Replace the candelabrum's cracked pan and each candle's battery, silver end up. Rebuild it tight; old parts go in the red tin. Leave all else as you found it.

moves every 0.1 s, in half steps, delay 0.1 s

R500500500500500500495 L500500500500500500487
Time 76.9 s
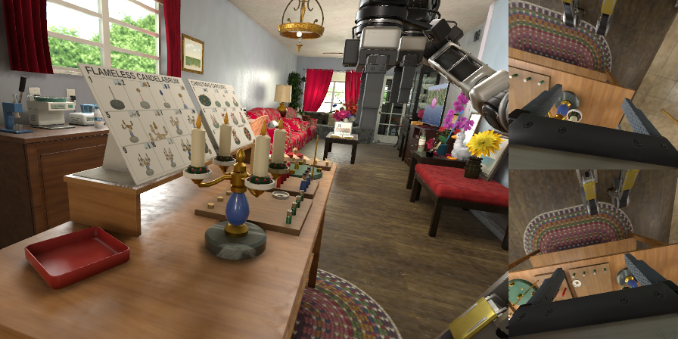C514 R584496425500600500473500404110e627453482 L545506368500600500472500404110e551469298

R498500499500508500500 L493500508
R497502498500522500485 L481498517500498500466
R493504496500548500500 L461496535
R487504495500574500483e503480488 L440494558500496500478
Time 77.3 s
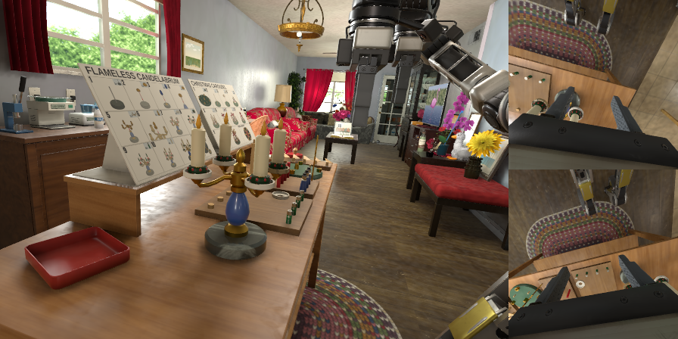C514 R583496425500600500461500408090e627453482 L542506370500600500473500404062e550469300

R484504493500590500500e504474481 L429494569500496500500
R485506491500600500483e505474480 L425494572500496500500
R485506491500604500500e503474479 L437494558501496503500
R484506493500604500490e504472477 L458496540
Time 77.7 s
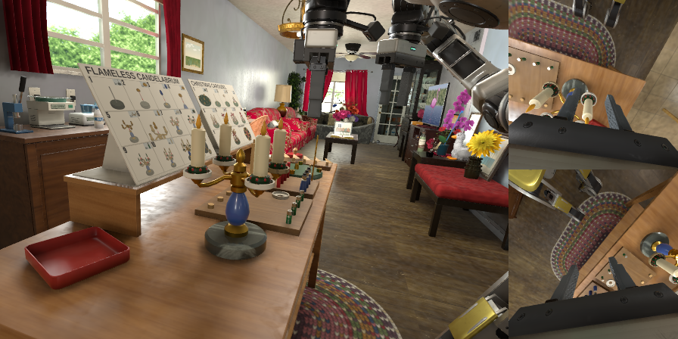C514 R580497423500600500410500456056e627448478 L527504385501600500476500403046e549468317

R485506491500604500500e505472475 L478496522502498501500
R483506490501604503500e504472474 L490498508
R485506491501604503500e499480478
R485506491500604500500e494488483
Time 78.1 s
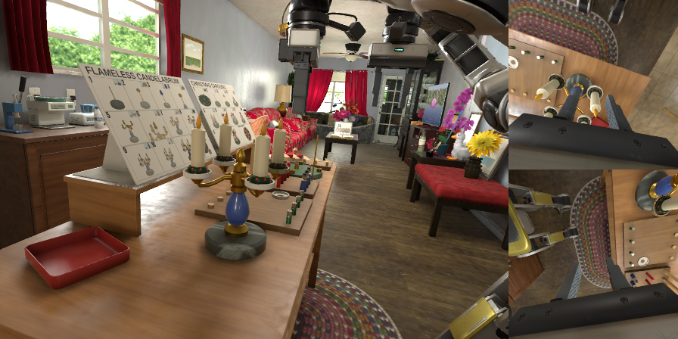C514 R576499421500600500406500533046e628442472 L522504389501600500477500403046e549468325

R484506493500604500500e487496487
R482506491500604500500e487494487
R483506490500604500500e487494487
R485506491499604502500e487496490
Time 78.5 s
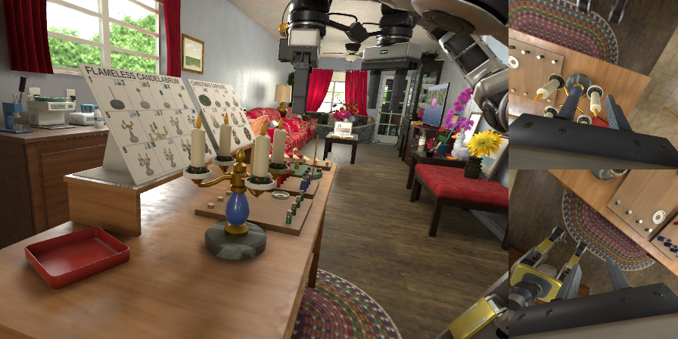C514 R573500420500600500449500586046e625440469 L522504389500600500477500403046e549468325

R485506491500604500500e489494487
R485506491500604500500e487498487
R483506490500604500500e488496486
R482508491500604500500e488496486
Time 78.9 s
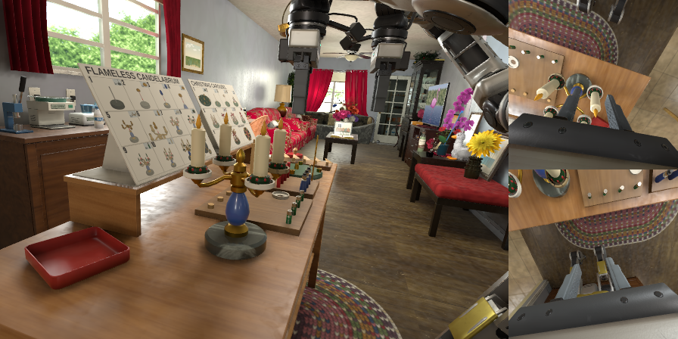C514 R570501418500600500526500597046e622439466 L522504389500600500477500403046e549468325

R484508493502604501500e487496487
R485506491500604500500e488494486
R485504491500602500500e487498487
R485506491500596500500e491496483
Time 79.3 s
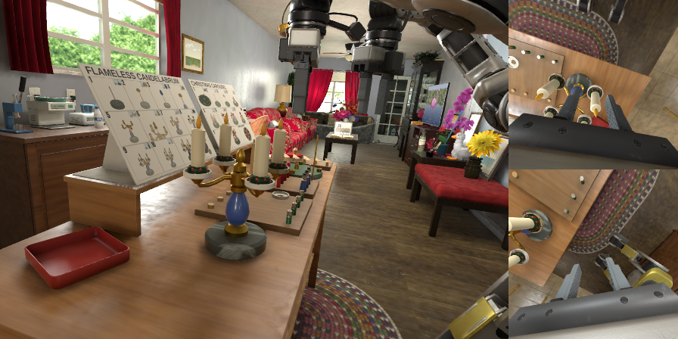C514 R565503415500600500592500540046e619438463 L523504389500600500477500403046e549468325

R487506495500578500500e498490480
R493502496500552500500
R497500498500528500500 L502500501
R498500499500510500500
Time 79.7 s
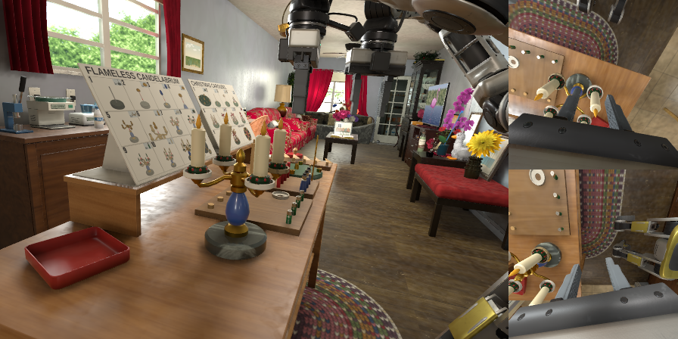C514 R563504414500600500599500490046e618436459 L522504389500600500477500403046e549468325

hold
hold
R500500500500500500500 B500500501
B500500510
B500500525
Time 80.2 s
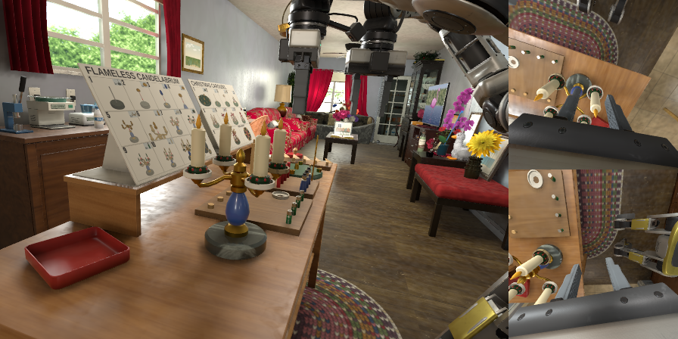C514 R563504414500600500599500488046e618436458 L523504389500600500478500403046e549468325

L499500497 B500500541
R499500497 L499500495 B500500554
B500500563
B500500567
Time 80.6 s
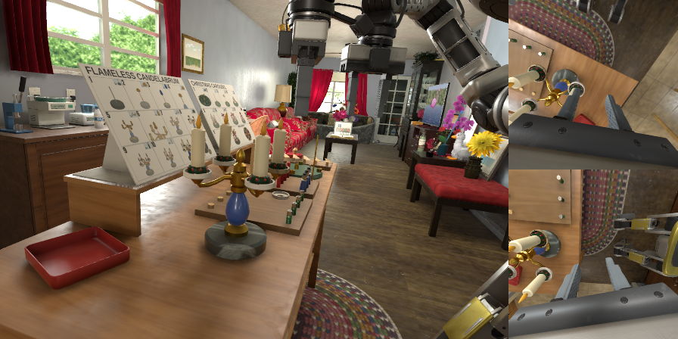C514 R557504402500600500600500502046e608436454 L521504371500600500491500400046e555468313

B500500566
B500500562
R500500500 B500500553
B500500540
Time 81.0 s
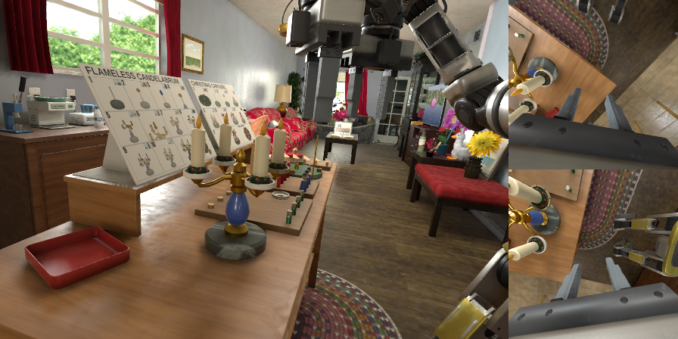C514 R552504386500600500598500519046e591436445 L522504349500600501509501400046e567468296

B500500525
L501500503 B501500510
R501500503 L500500504 B510500501
B525500498
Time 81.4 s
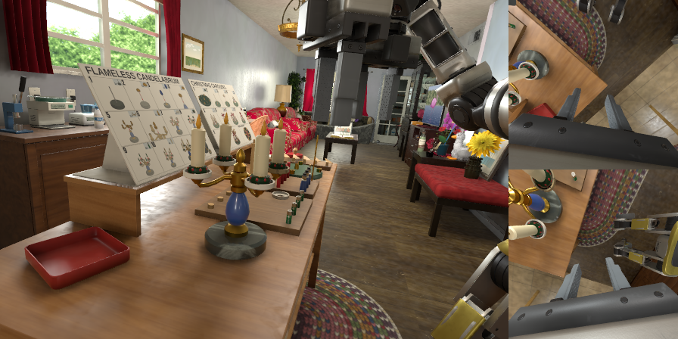C514 R551504377500600500596500528046e584436440 L524504338500600501518501402046e573468289

B540500499
B550500500
B552500500
B547500500
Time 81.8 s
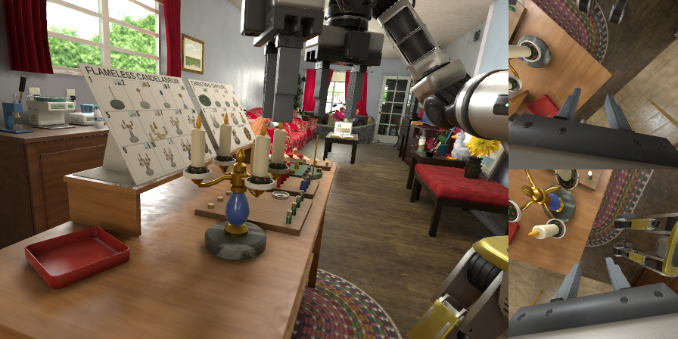C514 R535504376500600500596500527046e569436438 L508504337500600500517500401046e558468288

B536500500
B520500500
B506500497
L504496500499500502500 B502500487
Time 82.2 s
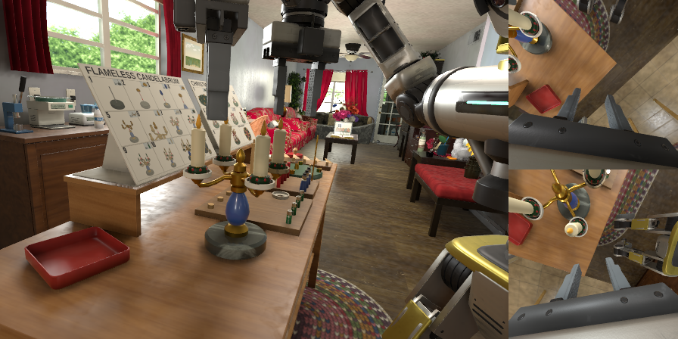C514 R518504374501600500596499527046e553436436 L491504335501600500517500401046e541468286

B505500473
R496502502 L496502502 B510500459
B515499447
R501500503 L501500503 B518499437
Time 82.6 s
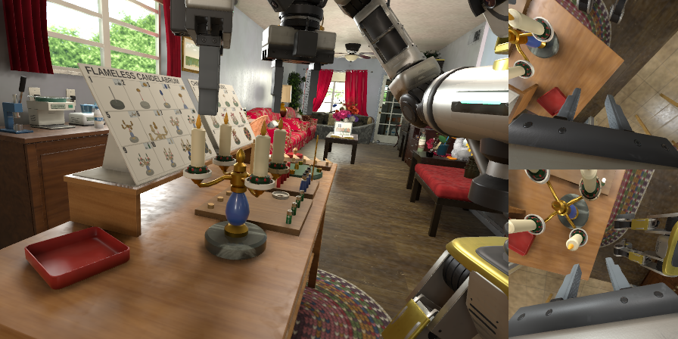C514 R518504383500600500598500518046e556436441 L486504347500600500507500400046e533468292

B519499432
B519499430
B518499431
B517499435
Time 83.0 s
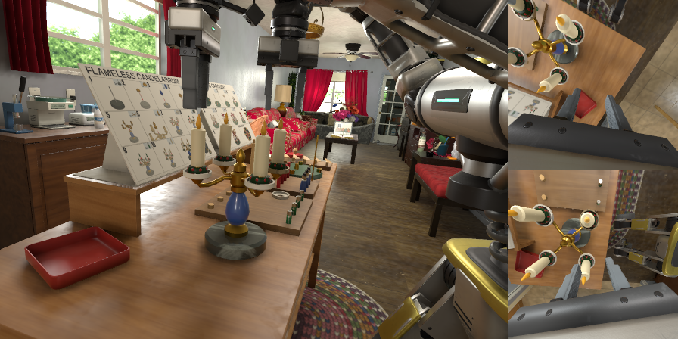C514 R516504403500600500600500497046e566436451 L478504374500600500486500401046e513468310

B515499443
R500500500 B512499454
B508499467
B505500482
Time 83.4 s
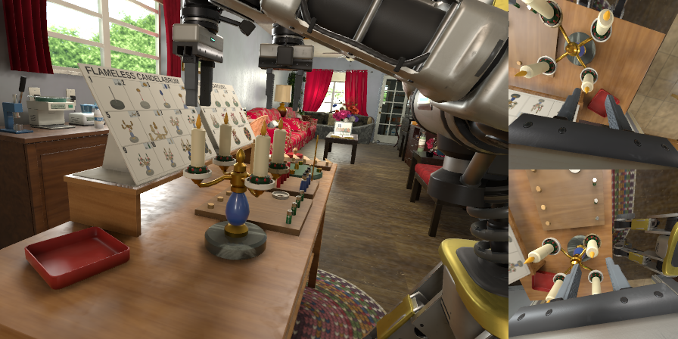C514 R517504417500600500598500482046e575436458 L475504395500600500472500404046e498468329

R499500497
L499500495
hold
hold
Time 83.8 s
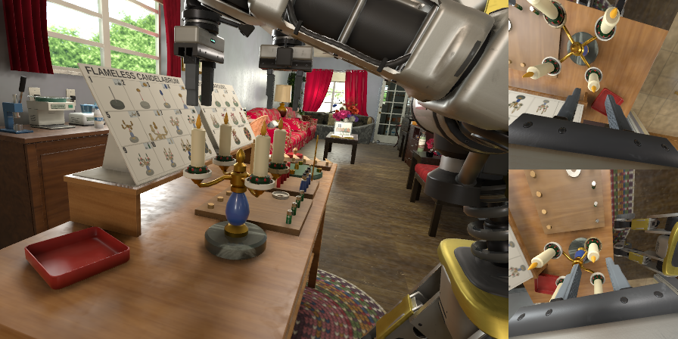C514 R517504420500600500598500479046e577436459 L475504399500600500469500405046e496468332

hold
L499500502
hold
hold
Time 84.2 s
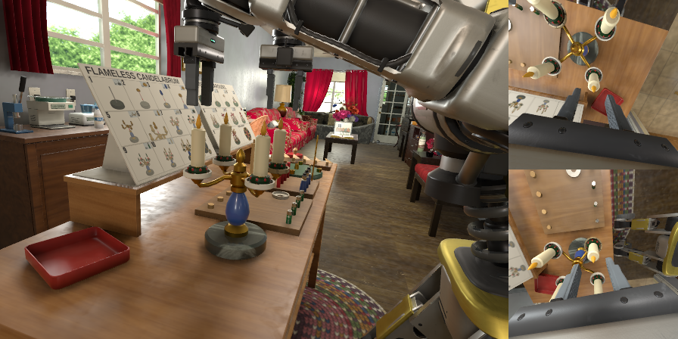C514 R518504420500600500598500479046e577436459 L475504399500600500469500405046e496468332

hold
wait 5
R498510499 L499510497
R499524497 L499524497
R499544497 L498544499
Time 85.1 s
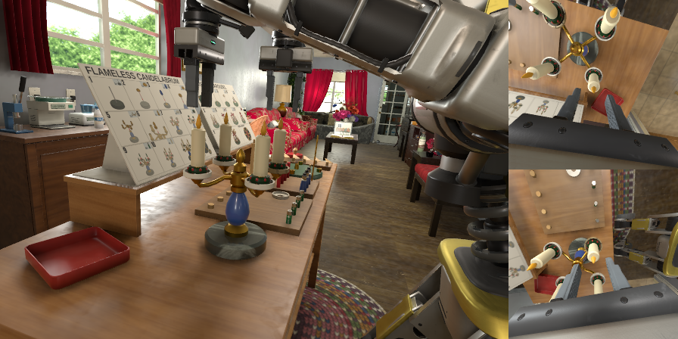C514 R517506420500600500598500479046e576436459 L475505398500600500469500405046e496468332

R500560500 L498560499
R500564500 L498564499
R500558500 L500560500
R500544500 L500544500
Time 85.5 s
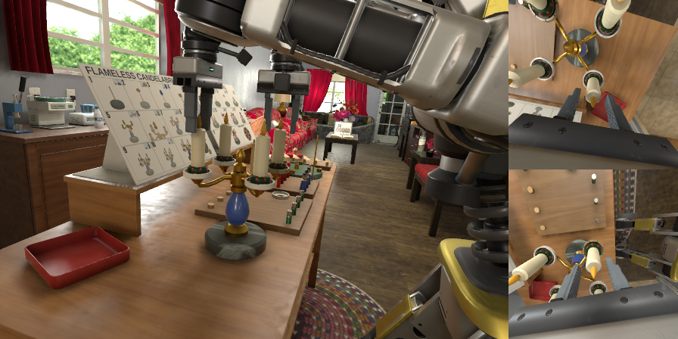C514 R517518420500600500598500479046e573438460 L475518398500600500469500405046e493474330

R500528500 L500528500
R501514498 L501514498
R500504500
hold
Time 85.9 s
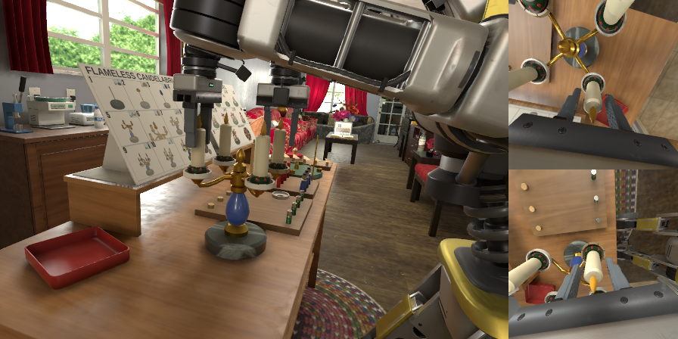C514 R517524420500600500598500479046e570440460 L475524398500600500469500405046e492478329

R500498500500500500460 L499500502500500500460
R500500500500500500460 L499500502500500500460
R500500500500500500471 L502500501500500500472
hold
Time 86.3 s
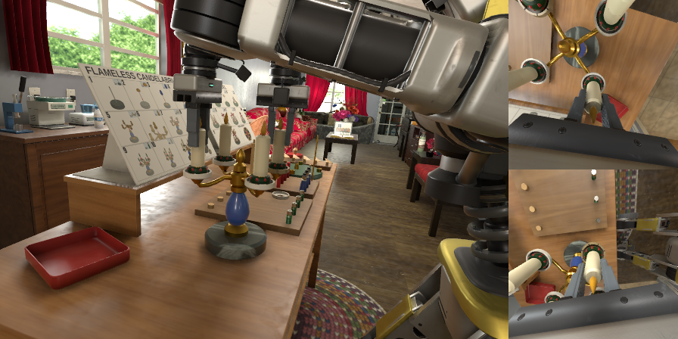C514 R517524420500600500598500479027e570440460 L475524398500600500469500405027e492478329

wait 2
R500500500500454500500 L500500500501454498500
R500500500500408500500 L500500500501408498500
R500500500500392500500 L500498500500392500500
R500500500500390500500 L500500500500392500500
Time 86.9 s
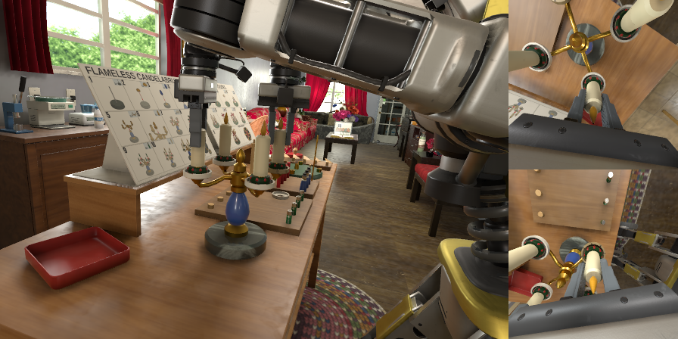C514 R517524420500600500599500513027e569443463 L475524398500600500502500400027e492477329

R500500500500392500500e491526523 L500500500500392500500e503486499
R500500500500392500500 L500500500500390500500
R500500500500392500500 L500500500500390500500
R500500500500392500500 L500500500500392500500
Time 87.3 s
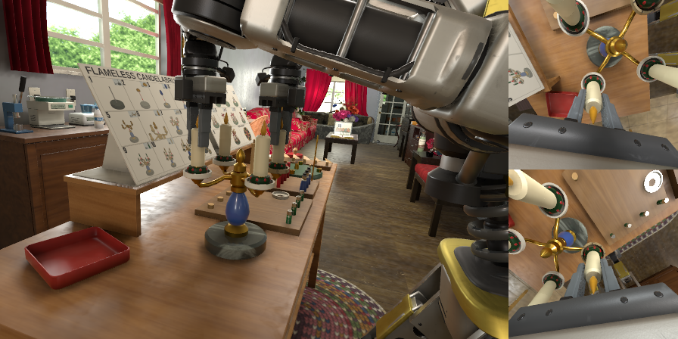C514 R517523420500600500566500575027e567450468 L475524398500600500568500427027e493475329

R500500500500390500500e495526516 L500500500500392500500
R500500500500390500500 L500500500500390500500e505484499
R500500500500392500500 L500500500500390500500
R500500500500392500500 L500500500500392500500
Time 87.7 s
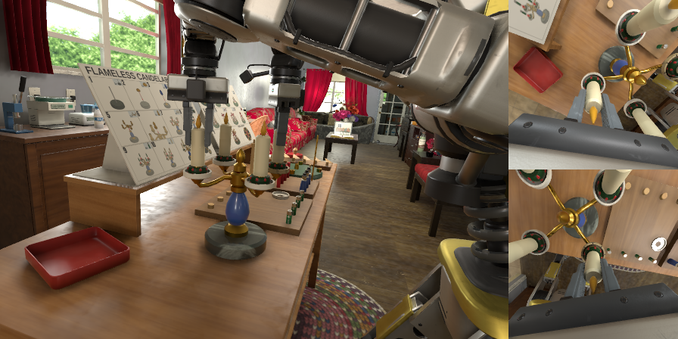C514 R517523420500600500478500597027e565456472 L475523398500600500599500512027e494472329

R500500500500392500500e494522510 L500500500500392500500
R500500500500392500500 L500500500500392500500
R500500500500390500500 L500500500500390500500
R499500502500390500500e495522509 L500500500500390500500
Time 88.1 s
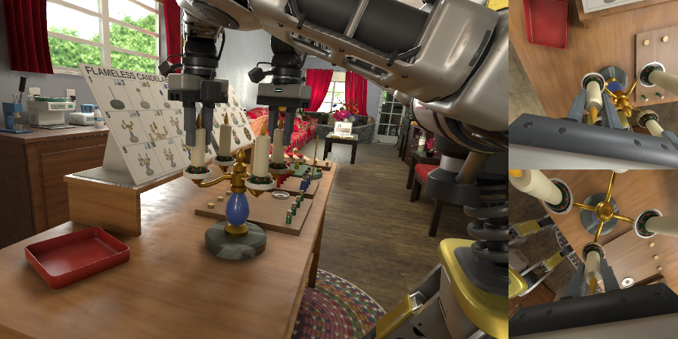C514 R517523419500600500413500550027e563461474 L475523398500600500559500581027e495470329

R499500502500392500500 L500500500500392500500
R499500502500392500500 L500500500500392500500
R499500502500392500500e495518504 L500500500500392500500e507480504
R499500502500392500500 L500500500500392500500
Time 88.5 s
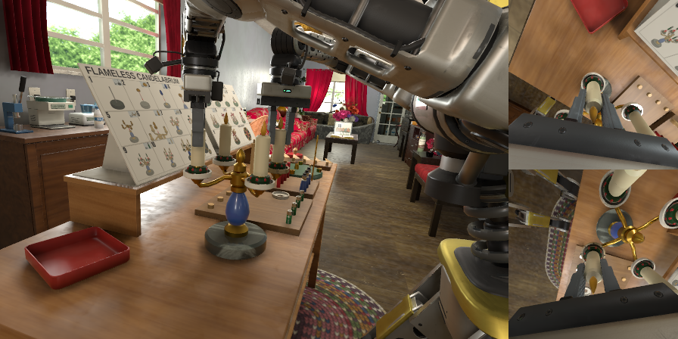C514 R517523419500600500402500479027e562467476 L475523398500600500490500599027e496467329

R499500502500392500500 L500500500500390500500
R499500502500392500500e495516504 L500500500500390500500
R499500502500390500500 L500500500500392500500
R499500502500398500511 L500500500500400500511
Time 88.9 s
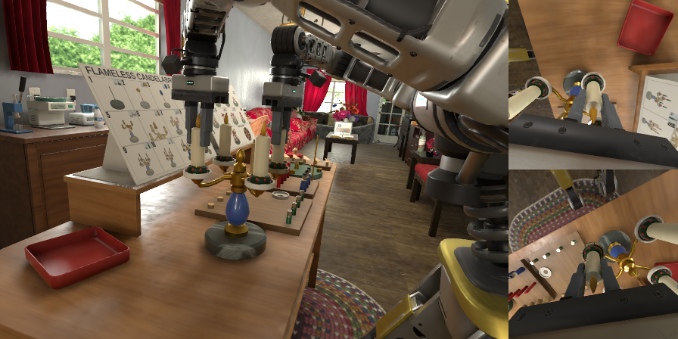C514 R517523420500600500449500414027e561470477 L475523398500600500419500559027e498463330

R499500502500438500500 L500500500500438500500
R500500500500478500500 L500500500500478500500
hold
hold
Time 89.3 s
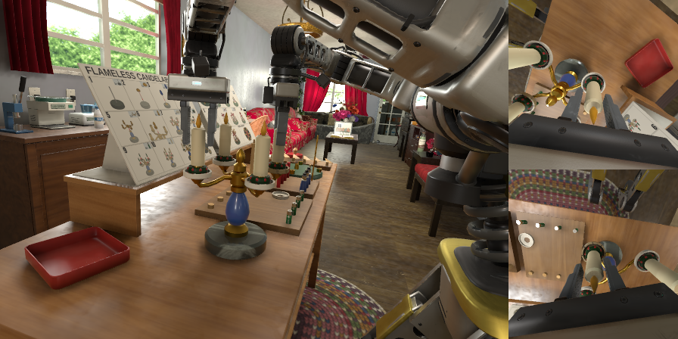C514 R517523420500600500507500400038e560473478 L475523398500600500400500504038e499461330

hold
R501500498500548500500e502488497 L500500500500546500500
R501500498500594500500 L500500500500592500500
R500500500500608500500 L500500500500608500500
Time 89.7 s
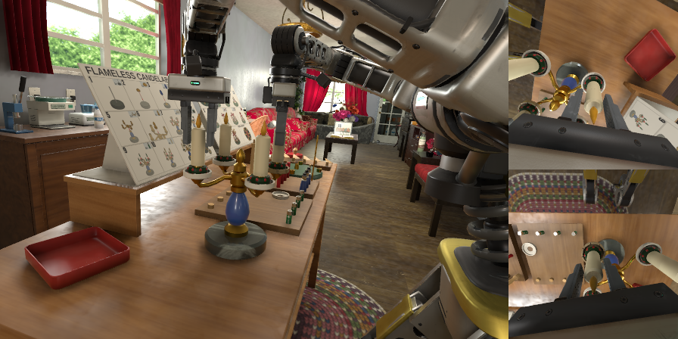C514 R517523420500600500482500402038e560472478 L475523398500600500404500528038e498461330

R500500500500608500500e506478494 L498500499500608500500
R498500499500608500500 L500500500500608500500
R498500499500608500500 L500500500500610500500
R500500500500608500500e508478495 L500500500500610500500
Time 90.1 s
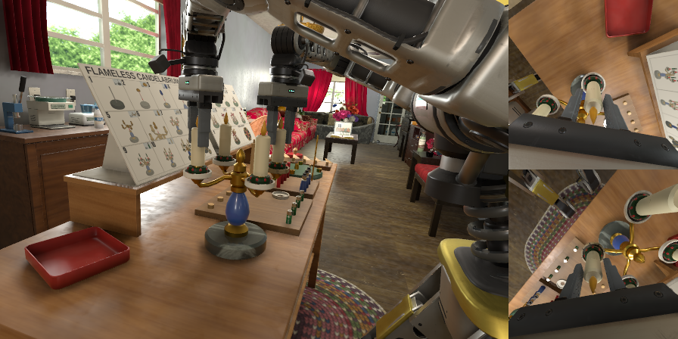C514 R517523419500600500416500446038e561468477 L475523398500600500456500590038e496465329

R502500501500610500500 L500500500500608500500
R500500500500610500500 L500500500500608500500e497510498
R500500500500608500500 L500502500500608500500
R500500500500608500500e510474492 L500500500502608501500
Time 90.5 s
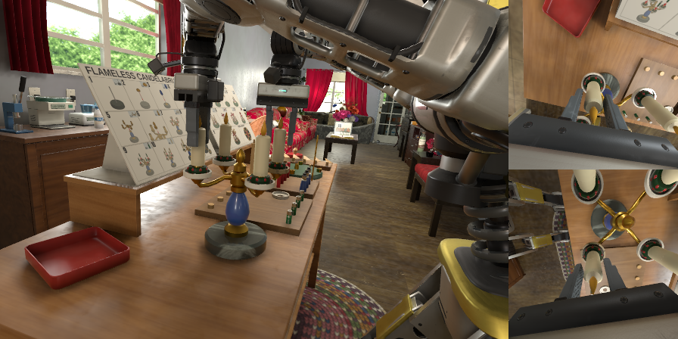C514 R517523420500600500401500517038e563463475 L475523398500600500527500596038e495469329

R500500500500608500500 L500500500502610501500
R501498498500608500500 L500500500500610500500
R500500500500608500500 L499500502500608500500
R500500500500610500500e510472487 L500500500500608500500
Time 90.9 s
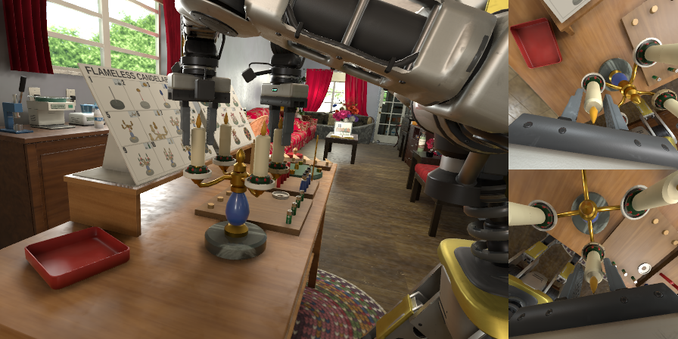C514 R517523419500600500454500589038e564458473 L475523398500600500593500536038e494472329

R500500500500610500500 L500500500500608500500
R500500500500608500500 L500500500500608500500
R500500500500608500500 L500500500500610500500e499504497
R500500500502608501500 L500500500500610500500
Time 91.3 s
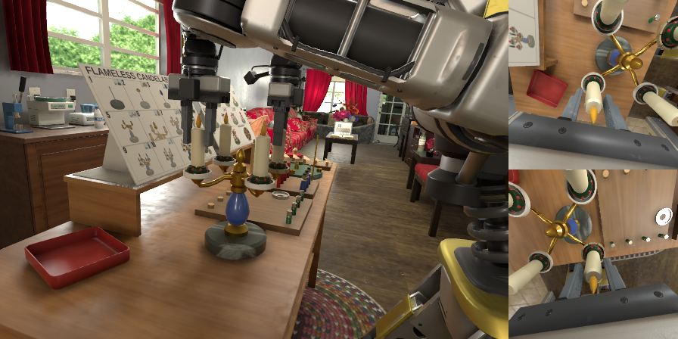C514 R517523420500600500535500594038e566453470 L475523398500600500589500455038e493474329

R501500498500608500500e510466476 L500500500500608500500
R500500500500608500500 L502500501500608500500
R500500500500608500500 L500500500500610500500
R500500500500608500500 L500500500500610500500
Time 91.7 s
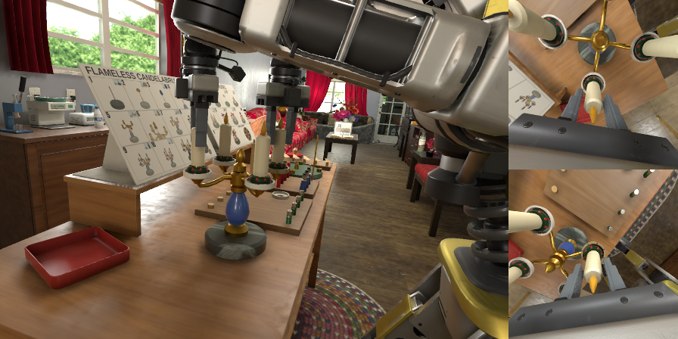C514 R517523419500600500589500546038e568446465 L475523398500600500537500407038e493476329

R500500500500602500500 L500500500500600500500
R500500500500564500500 L500500500500562500500
L500502500500522500500
R500500500
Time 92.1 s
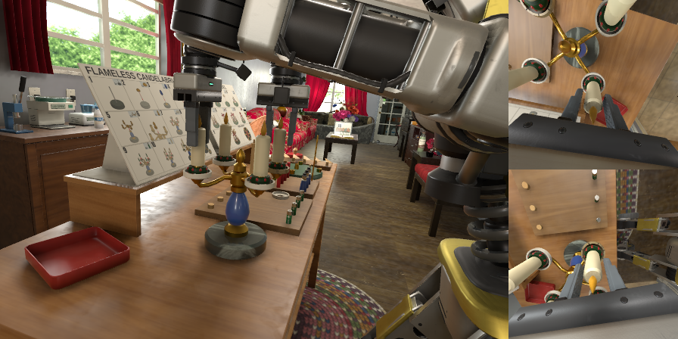C514 R517523419500600500598500479038e570441461 L475523398500600500469500405038e492478329

R500500500500500500462 L500500500500500500462
hold
hold
hold
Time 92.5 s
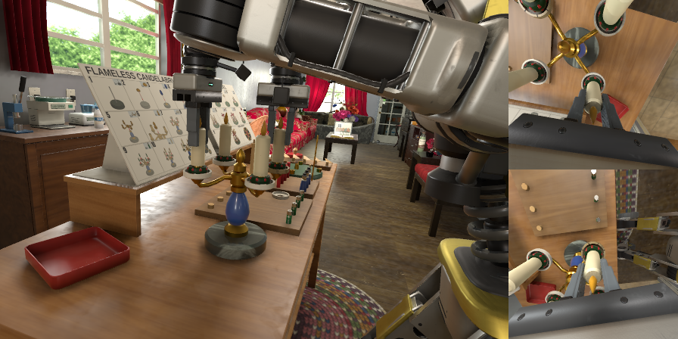C514 R517523419500600500598500478027e570441460 L475523398500600500468500405027e492478329

R500500500500492500500 L500500500500492500500
R500500500500452500500 L500500500500452500500
R500500500500412500500 L500500500500412500500
R500500500500396500500e491526523 L500500500500396500500e503486499
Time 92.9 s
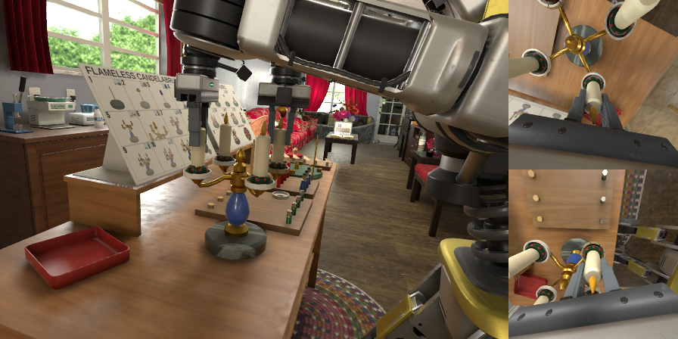C514 R517523419500600500600500503027e570442462 L475523398500600500493500400027e492478329

R500500500500392500500 L500500500500392500500
R500500500500392500500 L500500500500390500500
R500500500500392500500 L500500500500390500500
R498500499500390500500 L500500500500392500500
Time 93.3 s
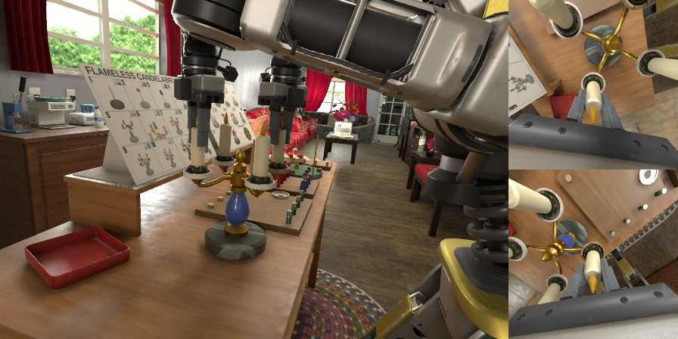C514 R518523419500600500566500575027e568448468 L475523398500600500568500427027e493475329

R498500499500390500500e492524514 L500500500500392500500
R498500499500392500500 L500500500500392500500
R498500499500392500500 L500500500500392500500e504484505
R498500499500392500500 L500500500500390500500
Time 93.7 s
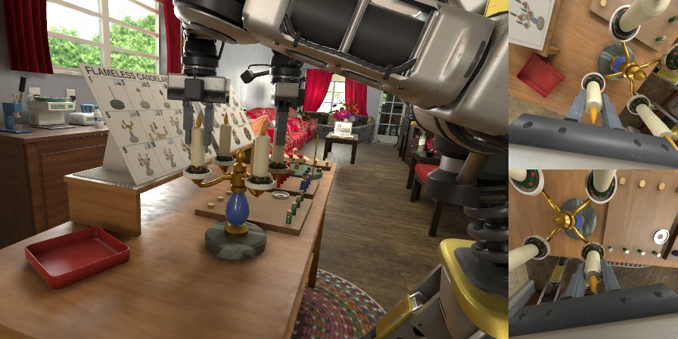C514 R518523420500600500488500599027e566455471 L475523398500600500600500501027e493474328

R498500499499392502500 L500500500500390500500
R499500497499392502500e493520508 L500500500500392500500
R499500497500390500500 L500500500500392500500
R499500497500390500500 L500500500500392500500
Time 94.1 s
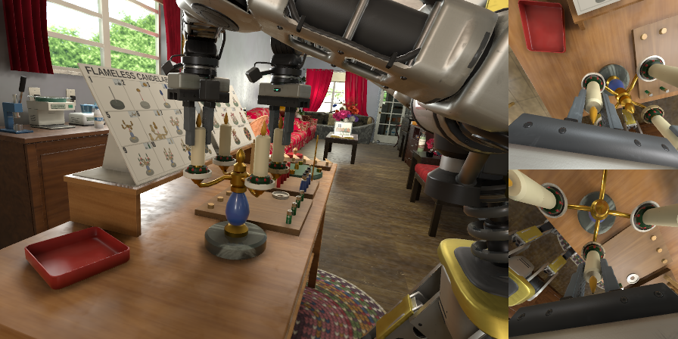C514 R518523420500600500419500558027e564460474 L475523398500600500567500575027e494470329

R499500497499392502500 L500500500500390500500
R499500497500392500500e494518506 L500500500500390500500
R499500497500390500500 L500500500500392500500e508480502
R499500497498390499500 L500500500500392500500
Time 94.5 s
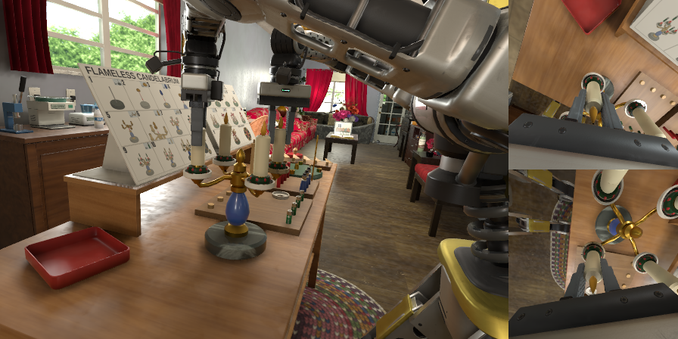C514 R517523420500600500402500479027e562465476 L475523398500600500489500599027e495468329

R499500497498392499500 L500500500500390500500
R501500498500392500500 L500500500500390500500
R501500498500390500500e496514502 L500500500500392500500
R501500498498390499500 L500500500500392500500
